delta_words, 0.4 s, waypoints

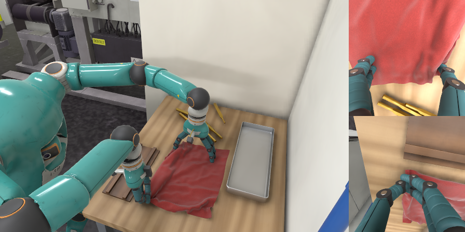R -86 681 482, 16 98 -7, 13 5 99, 0, tips 0 7 141, 12 -5 144, -12 -5 144. L 80 687 692, 0 100 0, -92 0 38, 126, tips 0 74 145, 12 -73 147, -12 -73 147. Base. Camera 1583, 1 60 80, 100 -1 0

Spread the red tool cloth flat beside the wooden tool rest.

R right 0t500501499i500499497m500499498 L right 1 up 5 tipaway 0 close 16t500487500i500512500m500512500 B500500500
